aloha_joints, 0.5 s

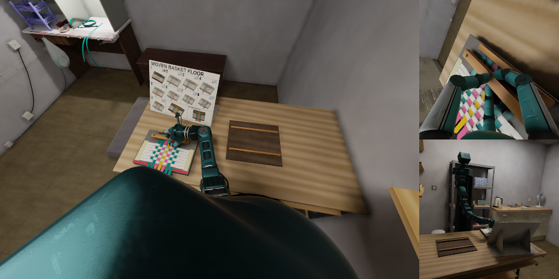R joints -52 23 65 83 -68 85, 247 523 56, -27 62 -73, 45 -59 -67, 14, tips 0 -7 148, 15 9 152, -18 10 153. Torso joints 705. Base. Head 44 58. Camera 79 48 766, 38 37 -85, 70 -71 0
[-0.909, 0.405, 1.137, 1.442, -1.187, 1.475, 0.09, 0.000, -0.007, 0.148, 0.015, 0.009, 0.152, -0.018, 0.010, 0.153, 0.705, 0.000, 0.000, 0.000, 0.776, 1.016]

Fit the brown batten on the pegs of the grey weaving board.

[-0.909, 0.406, 1.135, 1.442, -1.187, 1.474, 0.25, 0.000, -0.025, 0.152, 0.024, 0.014, 0.152, -0.024, 0.014, 0.152, 0.705, 0.000, 0.000, 0.000, 0.775, 1.015]
